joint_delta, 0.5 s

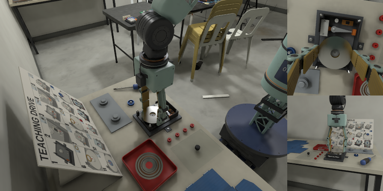R joints 12 54 85 0 40 -12, 904 -180 834, 0 0 -100, 0 100 0, 93. Torso joints 130. Base. Camera 1180 197 1360, -39 -62 -68, -84 55 -3

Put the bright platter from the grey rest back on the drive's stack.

R500506500500494500490 B500500500
